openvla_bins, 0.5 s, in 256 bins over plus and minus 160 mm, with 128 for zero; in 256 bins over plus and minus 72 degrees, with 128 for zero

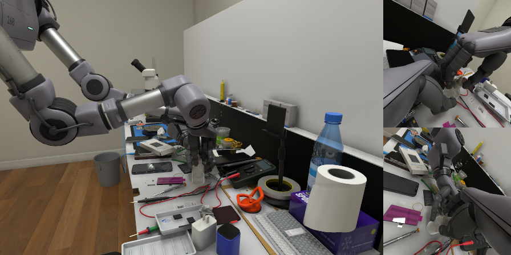R 19 99 709, 1 96 27, 28 -27 92, 28, tips 15 25 124, 22 69 126, 5 68 126, -11 40 65, -27 38 58. L 23 131 728, -11 71 -69, -99 -2 14, 31, tips 17 -23 124, 23 -70 125, 5 -68 125, -12 -42 56, -28 -40 51. Base. Camera 378, -1 -96 -28

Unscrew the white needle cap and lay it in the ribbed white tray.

129 128 128 128 128 128 66 128 128 128 128 124 128 128 127 128 128 128 128 128 128 129 128 128 128 128 128 128 43 128 128 128 128 128 128 128 128 128 128 128 128 128 128 128 128 128 128
